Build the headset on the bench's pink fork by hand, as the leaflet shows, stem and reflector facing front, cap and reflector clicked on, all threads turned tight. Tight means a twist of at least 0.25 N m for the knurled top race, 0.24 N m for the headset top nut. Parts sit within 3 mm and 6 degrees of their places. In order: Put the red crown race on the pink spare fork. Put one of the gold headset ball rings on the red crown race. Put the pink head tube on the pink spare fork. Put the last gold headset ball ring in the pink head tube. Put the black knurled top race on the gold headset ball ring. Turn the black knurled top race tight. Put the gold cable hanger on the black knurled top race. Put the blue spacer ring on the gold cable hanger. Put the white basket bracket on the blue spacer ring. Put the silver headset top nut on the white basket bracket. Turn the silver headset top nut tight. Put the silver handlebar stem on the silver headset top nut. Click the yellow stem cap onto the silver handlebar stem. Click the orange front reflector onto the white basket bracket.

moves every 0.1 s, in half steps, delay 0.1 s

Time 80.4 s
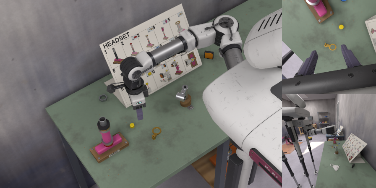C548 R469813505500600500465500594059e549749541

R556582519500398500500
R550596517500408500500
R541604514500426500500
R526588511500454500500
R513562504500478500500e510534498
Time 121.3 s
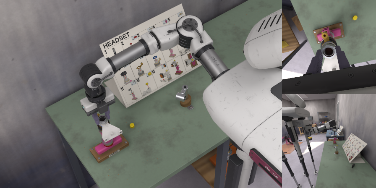C548 R435804491500600500590500543033e517736527

R499504501500614500500e500506503
R499504501500614500500
R500504503500606500515
R500504503500566500500
R501504501500524500500
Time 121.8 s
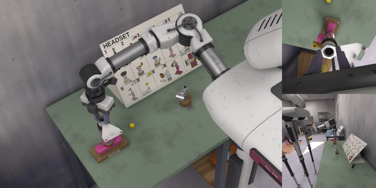C548 R435804491500600500583500445033e517733526

hold
hold
R500500500
hold
hold
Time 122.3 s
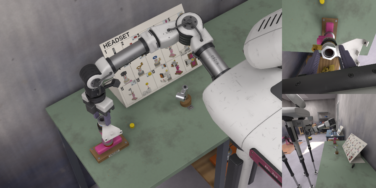C548 R435804491500600500577500436048e517732526

hold
R500498500500452500500
R501496501500404500500
R500498503500386500500
R500500500500384500500e500532511
R500500500500384500500
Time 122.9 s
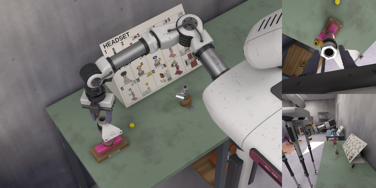C548 R435804491500600500597500477048e517736527

R500502500500384500500
R500500500500384500500
R500500500501384501500
R500500500500386500500
R500500500500386500500
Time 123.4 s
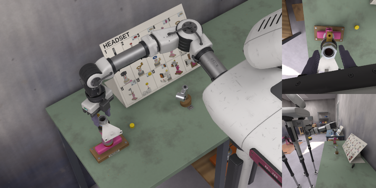C548 R435804491500600500556500583048e516742529

R500502500500384500500
R500500500500384500500
R500500500500384500500
R500500500500384500500
R500500500500384500500e497522503
